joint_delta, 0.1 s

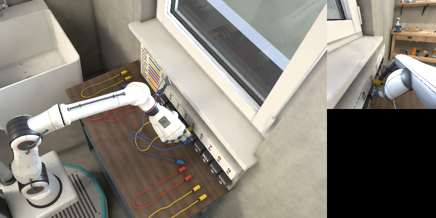R joints 10 7 86 -59 68 90, 697 -225 192, 55 -3 -83, -6 -100 0, 10, tips 21 44 177, 22 89 178, 9 61 102, -14 56 89, -31 56 82. Torso joints 179. Base. Camera 226 -631 1248, 35 43 -83, 83 -56 7

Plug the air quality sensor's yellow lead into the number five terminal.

R510459570505424567499t500500500i500499500m499500503r500500503l501500501 B500500500
